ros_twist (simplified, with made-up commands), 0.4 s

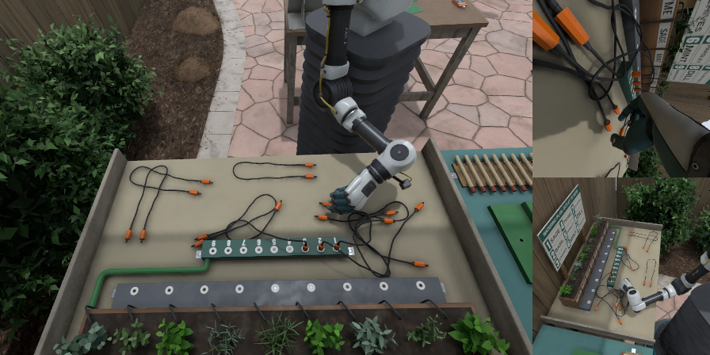R 329 -444 36, -61 -42 -67, 58 -82 -1, 15, tips 15 26 124, 15 68 125, 6 43 74, -10 40 66, -21 39 60. Base. Camera 556 -813 758, -48 30 -83, 58 81 -4

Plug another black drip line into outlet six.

twist: {linear: {x: 0.001, y: -0.002, z: -0.024}, angular: {x: 0.00, y: 0.00, z: 0.00}}
gripper: {position: 0.015}
thumb: {thumb_x: 0.000, thumb_y: 0.000, thumb_z: 0.000}
index: {index_x: 0.000, index_y: 0.000, index_z: 0.000}
middle: {middle_x: 0.000, middle_y: 0.000, middle_z: 0.000}
ring: {ring_x: 0.000, ring_y: 0.000, ring_z: 0.000}
little: {little_x: 0.000, little_y: 0.000, little_z: 0.000}
cmd_vel: {linear: {x: 0.000, y: 0.000}, angular: {z: 0.000}}
